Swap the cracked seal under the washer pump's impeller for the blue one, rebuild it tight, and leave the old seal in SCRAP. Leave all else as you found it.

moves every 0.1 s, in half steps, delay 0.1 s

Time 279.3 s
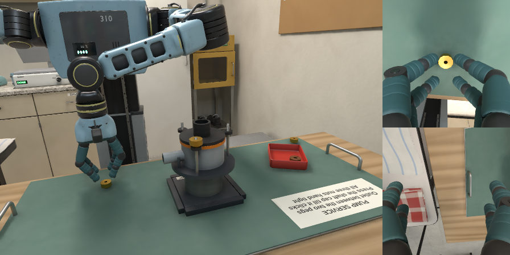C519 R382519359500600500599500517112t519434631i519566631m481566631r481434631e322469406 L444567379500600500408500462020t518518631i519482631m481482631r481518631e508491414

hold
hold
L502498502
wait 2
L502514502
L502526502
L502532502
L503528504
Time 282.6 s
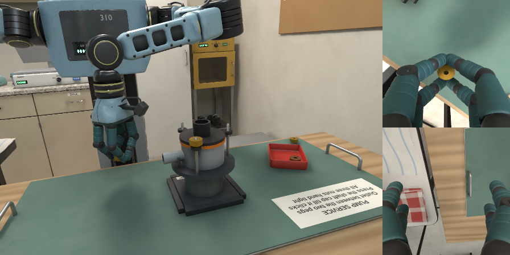C519 R382519359500600500599500517112t519434631i519566631m481566631r481434631e322468406 L457554380500600499472499404000t519505631i519494631m481494631r481505631e522484421

L565422504500368500500e544464536
L565422504502370500500e540464536
L566426506502370500500e536468537
L566430506502368500500e534472537
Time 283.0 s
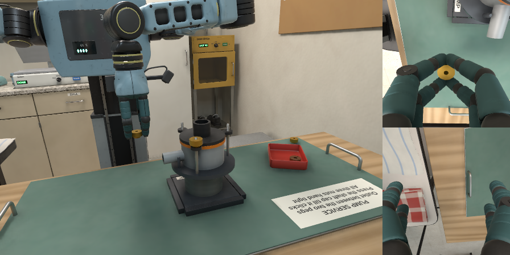C519 R382519359500600500599500517112t519434631i519566631m481566631r481434631e322469406 L468541380500600500549500413000t519505631i519494631m481494631r481505631e529478428

L566442506502368500500e530476536
L565458504500368500500
L563476505500370500500
L561488505500376500500
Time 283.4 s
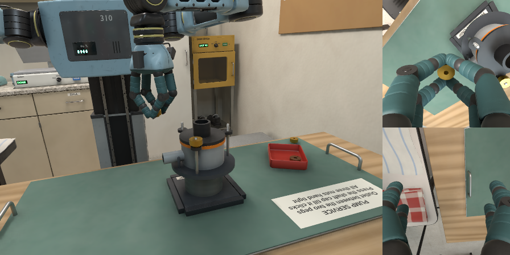C519 R382519359500600500599500517112t519434631i519566631m481566631r481434631e322469406 L480532381500600500597500474000t519505631i519494631m481495631r481505631e535475435

L557498506502386500500
L549506505502402500500
L535514505500426500500
L519524503500458500500
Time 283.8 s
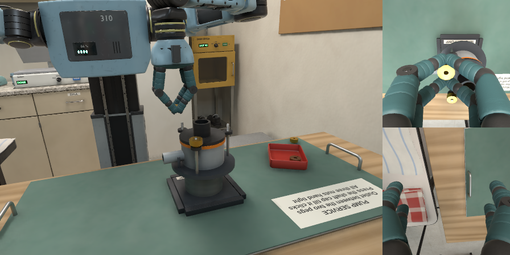C519 R383519359500600500599500517112t519434631i519566631m481566631r481434631e322469406 L489531381500600500592500539000t519505631i519494631m481495631r481505631e539476440

L509524503500482498500
L502516502
hold
hold
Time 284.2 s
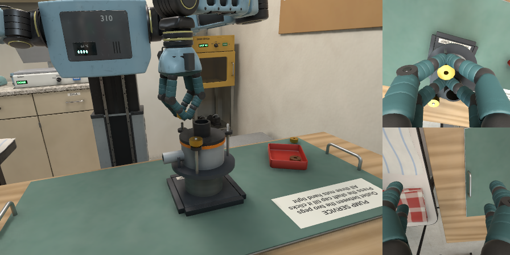C519 R383519359500600500599500517112t519434631i519566631m481566631r481434631e322469406 L491535382500600500586500551000t519505631i519494631m481495631r481505631e539477441

hold
hold
hold
L498500502
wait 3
L498502502500498502500
L498504502
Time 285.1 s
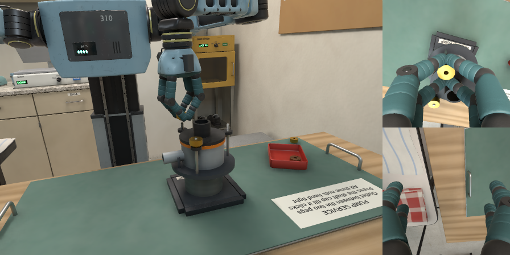C519 R382519359500600500599500517112t519434631i519566631m481566631r481434631e322469406 L491535382500600500586500551000t519505631i519494631m481495631r481505631e539477441

L498506502498496500500
L500506502498496500500
L501508504
L501508504
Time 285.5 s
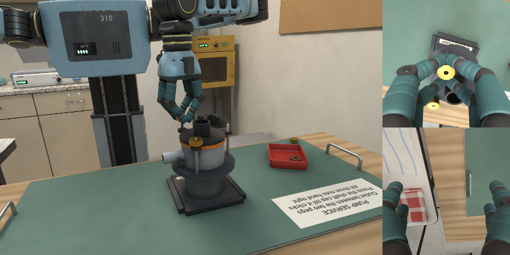C519 R382519359500600500599500517112t519434631i519566631m481566631r481434631e322469406 L491537382500600500585500553000t519505631i519494631m481495631r481505631e540478441

L500510502
L500510502e497498496
L498510502e497498496
L498510502e497498496
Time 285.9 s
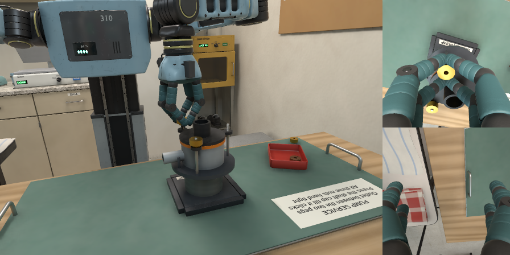C519 R383519359500600500599500517112t519434631i519566631m481566631r481434631e322469406 L491539382500600500585500553000t519505631i519494631m481495631r481505631e540478441

L498510502
L500508502
hold
hold
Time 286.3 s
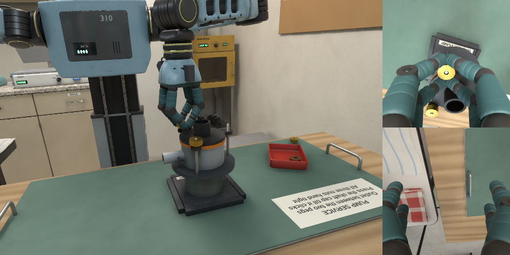C519 R382519359500600500599500517112t519434631i519566631m481566631r481434631e322469406 L491540382500600500585500553000t519505631i519495631m481495631r481505631e539478441

Lt500490495i500516492m500514493r500486493
Lt500492497i500513494m500512495r500488495
hold
L500500502500508500500t500489495i500517491m500516492r500484492
L500500502500546500500t500481489i500528482m500527483r500473483
L500500502500590500500t500475483i500538471m500536472r500464472
L500500502500622500500t500474481i500540467m500537469r500462468
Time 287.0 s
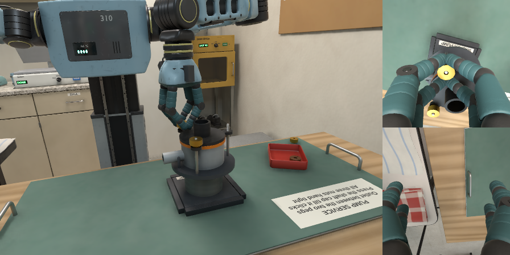C519 R382519359500600500599500517112t519434631i519566631m481566631r481434631e322469406 L491540382499600500592500540000t519504631i519494632m481495631r481505631e540478441

L498500502500634498500t500473480i500541462m500538465r500461464
L498498502500636498500t500472478i500544456m500541459r500458458e497496496
L498498502500638498500t500472478i500545454m500541458r500457457
L498498502500638500500
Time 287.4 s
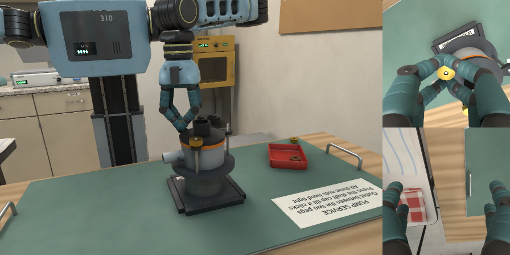C519 R383519359500600500599500517112t519434631i519566631m481566631r481434631e322469406 L491541382500600500593500462000t519501628i519495632m481497630r481504631e539478440

L498500502500638500500r500457456
L500500502500638500500i500546453
L500500502500638500500
L500500502500638500500e497498496
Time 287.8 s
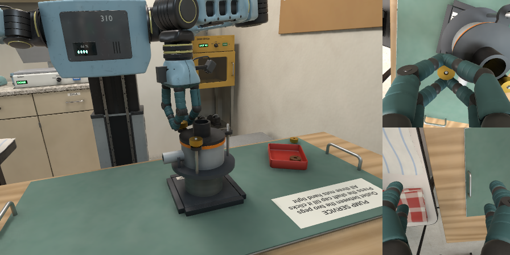C519 R382519359500600500599500517112t519434631i519566631m481566631r481434631e322469406 L491541382500600501534501406000t519501628i519494632m481497630r481505631e539479440

L500500502500638498500
L500500502498638500500i500547452
L501500504498638500500
L500500502500638500500
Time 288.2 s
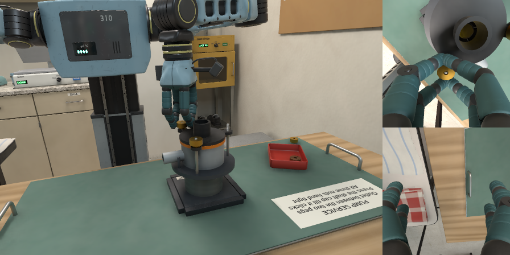C519 R382519359500600500599500517112t519434631i519566631m481566631r481434631e322469406 L491541382500600500453500412000t519501628i519493633m481497630r481505631e539479440

L500498502500638500500
L500498502500638500500e500498500
L500498502500638500500
L500500502500638500500
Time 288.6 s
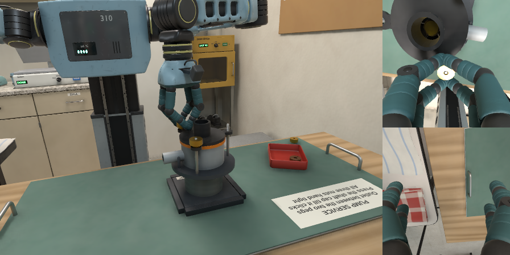C519 R382519359500600500599500517112t519434631i519566631m481566631r481434631e322469406 L491541382500600500403500475000t519501628i519494633m481497630r481505631e539480440

L500500502500638500500
L500498502500636500500
L500498502500638500500e500498500
L500500502500638500500
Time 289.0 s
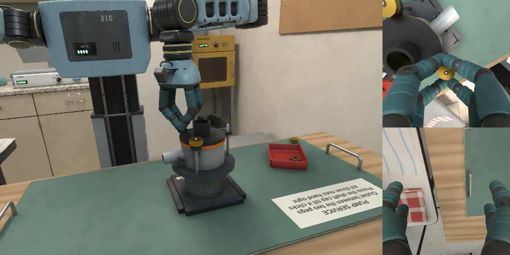C519 R382519359500600500599500517112t519434631i519566631m481566631r481434631e322469406 L491541382500600500411500546000t519501628i519494633m481497630r481505631e540480440

L500500502500638500500
L498498502500638500500
L498498502500638500500
L500500502500638500500e497500496
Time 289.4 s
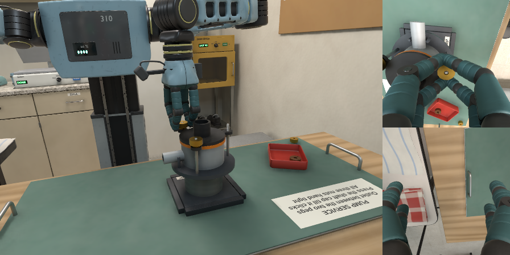C519 R383519359500600500599500517112t519434631i519566631m481566631r481434631e322469406 L491541382500600500485500599000t519501628i519493633m481497630r481505631e540481441

L500500502500630500500t499473479i500546453r500456456
L498498502500592500500t499481487i500538467m500533472r500464470
Lt499498498i500515489m500511492r500487491
Lt500512503i500495498m500492500r500506499
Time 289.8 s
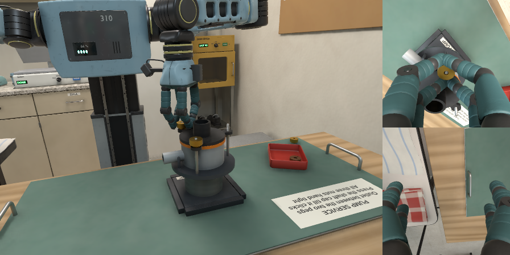C519 R382519359500600500599500517112t519434631i519566631m481566631r481434631e322469406 L491541382500600500551500586000t519501628i519493632m481497630r481506631e540481441

Lt500512503i500493499m500490501r500508500
hold
L500498502500500500500t500505501
hold
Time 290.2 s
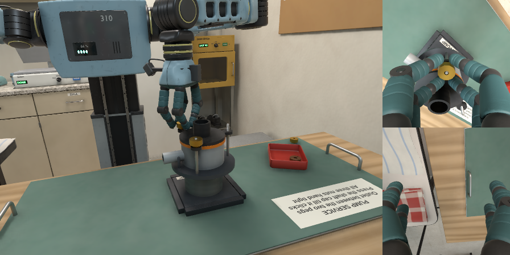C519 R382519359500600500599500517112t519434631i519566631m481566631r481434631e322469406 L491541382500600500554500584008t519512631i519488631m481489630r481512631e540481441

L500500502
hold
hold
hold
L500498502500454500500
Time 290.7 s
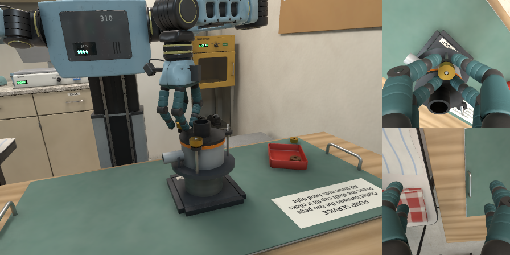C519 R382519359500600500599500517112t519434631i519566631m481566631r481434631e322469406 L491541382500600500554500584012t519514631i519486631m481487631r481514631e540481441

L500498502500408500500
L500498502500374500500e500496500
L500500502500364500500
L500500502500362500500
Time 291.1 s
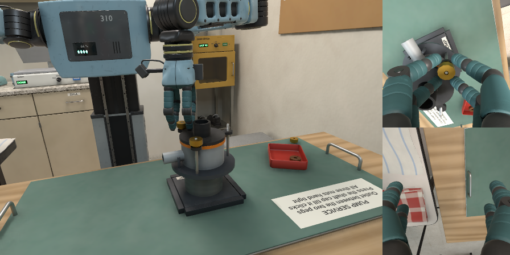C519 R382519359500600500599500517112t519434631i519566631m481566631r481434631e322469406 L491541382500600500493500600012t519514631i519486631m481487631r481514631e540480440

L498500502500362500500
L500498502498362500500m500499500e500498500
L500498502498362500500
L501498504498362500500
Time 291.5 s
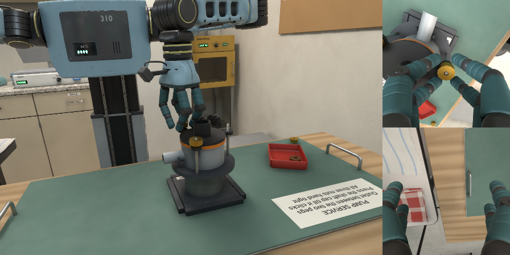C519 R383519359500600500599500517112t519434631i519566631m481566631r481434631e322469406 L491541381500600500421500562012t519514631i519486631m481486631r481514631e540480441

L499500504500364500500e497498496
L498500502500364500500
L500498502500362500500
L500498502500362500500e500494500
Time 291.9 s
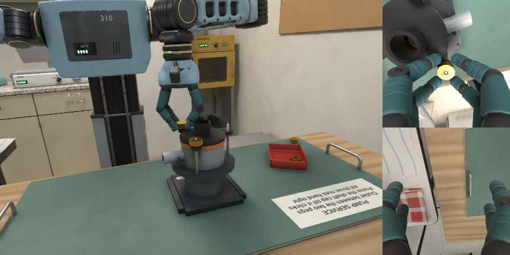C519 R382519359500600500599500517112t519434631i519566631m481566631r481434631e322469406 L491541382500600500401500484012t519514631i519486631m481486631r481514631e539480440

L500498502500362500500
L500498502500362500500
L500500502500362500500
L500500502500362500500
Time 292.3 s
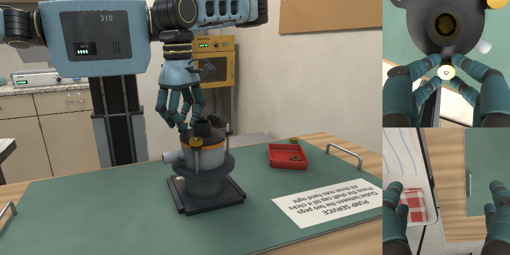C519 R382519359500600500599500517112t519434631i519566631m481566631r481434631e322469406 L491541382500600500446500416012t519514631i519486631m481486631r481514631e539479440

L500500502500362500500e500496500
L498498502500364500500
L498498502500364500500
L498498502500362500500
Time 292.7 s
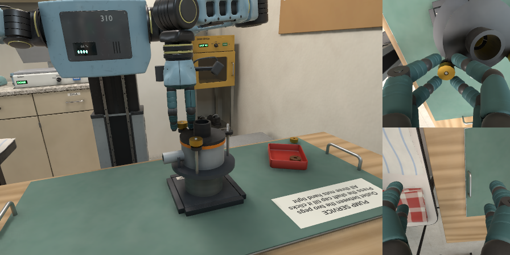C519 R382519359500600500599500517112t519434631i519566631m481566631r481434631e322469406 L491541382500600500526500403012t519514631i519486631m481486631r481514631e539479440

L500500502500362500500t500495500i500505500m500504500r500495500
L500500502500362500500e500494500
L500500502500362500500t500495500i500505500m500505500r500495500
L500498502500362500500t500495500i500505500m500505500r500495500
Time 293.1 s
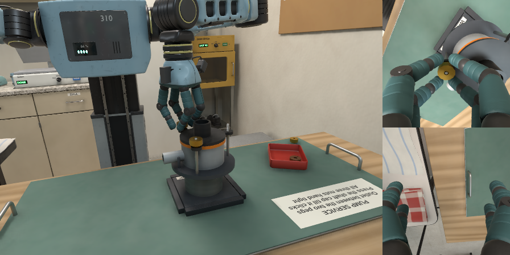C519 R383519359500600500599500517112t519434631i519566631m481566631r481434631e322469406 L491541382500600500589500454003t519510631i519490631m481489631r481510631e539479440

L500498502500362500500t500495500i500505500m500505500r500495500
L500498502500364500500t500496500i500505500m500505500
L500500502500370500500t500493497i500510495m500510496r500490495e500496500
L500500502500408500500t500480488i500530480m500529481r500471481
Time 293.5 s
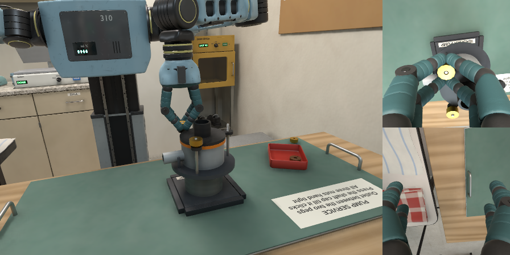C519 R382519359500600500599500517112t519434631i519566631m481566631r481434631e322469406 L491541382500600500594500534000t519506631i519494632m481493631r481506631e539479440

L498498502500460500500t500469477i500543461m500542462r500458462
L498498502500532500500t500467474i500544456m500544457r500456457
L500498502500588500500
L500498502500624500500t499471479i500542462m500541463r500460463
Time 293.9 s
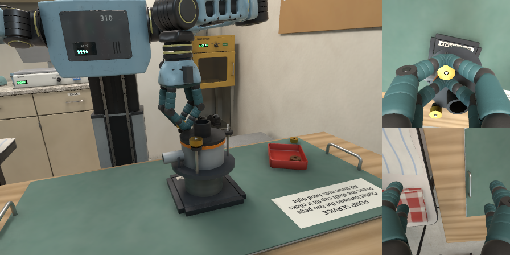C519 R383519359500600500599500517112t519434631i519566631m481566631r481434631e322469406 L491541382500600500592500540000t519504630i519495631m481495630r481504630e539478440

L500498502500634500500t499469476i500544456m500542458r500458458
L498498502500638500500t499472478e497500496
L498498502500638500500
L498498502500638500500
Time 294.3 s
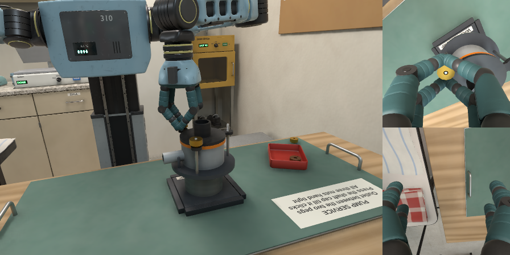C519 R383519359500600500599500517112t519434631i519566631m481566631r481434631e322469406 L491541381500600501588500452000t519502628i519494631m481496630r481503630e539479440

L498498502500638500500
L500500502500638500500i500545455r500457457e497498496
L501500504500638500500
L501500504498638500500
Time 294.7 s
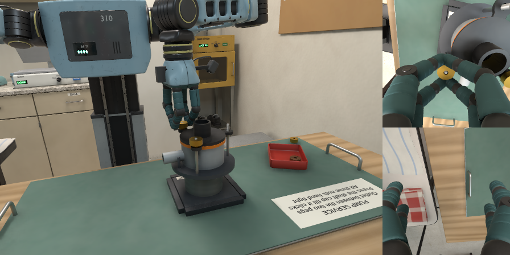C519 R383519359500600500599500517112t519434631i519566631m481566631r481434631e322469406 L491541381500600501524501403000t519502628i519494632m481495630r481504631e539479440

L499500504498638500500
L500500502500638500500
L500500502500638498500
L500498502500638500500e497500496
